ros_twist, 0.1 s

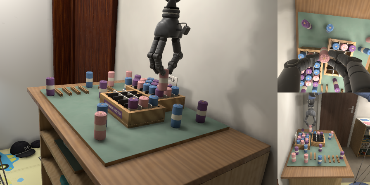R 816 -140 193, 0 -1 -100, -94 -35 0, 24, tips 0 -24 176, 15 22 177, -15 22 178. Base. Camera 479 -918 339, 29 92 -28, 96 -28 8

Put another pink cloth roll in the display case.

twist: {linear: {x: -0.206, y: -0.018, z: 0.037}, angular: {x: 0.02, y: 0.02, z: -0.51}}
gripper: {position: 0.010}
thumb: {thumb_x: 0.000, thumb_y: 0.000, thumb_z: 0.000}
index: {index_x: 0.000, index_y: 0.000, index_z: 0.000}
middle: {middle_x: 0.000, middle_y: 0.000, middle_z: 0.000}
cmd_vel: {linear: {x: 0.000, y: 0.000}, angular: {z: 0.00}}
